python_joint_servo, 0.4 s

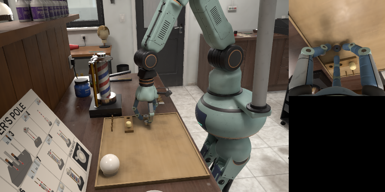R joints -21 22 123 -3 31 -19, 374 146 44, 1 0 -100, 73 68 1, 35, tips 0 -26 146, 22 13 146, -22 12 146. Torso joints 314. Base. Camera 454 982 494, -8 -92 -39, -99 10 -3
arm.servo_j([-0.368, 0.376, 2.146, -0.059, 0.533, -0.335])
arm.gripper.move(0.035)
arm.move_thumb(0.000, -0.026, 0.146)
arm.move_index(0.022, 0.013, 0.146)
arm.move_middle(-0.022, 0.012, 0.146)
torso.move(0.314)
base.move(0.000, 0.000, 0.000)

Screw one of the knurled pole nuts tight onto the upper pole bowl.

arm.servo_j([-0.362, 0.422, 2.148, -0.053, 0.491, -0.353])
arm.move_thumb(0.000, -0.025, 0.147)
arm.move_middle(-0.023, 0.013, 0.146)
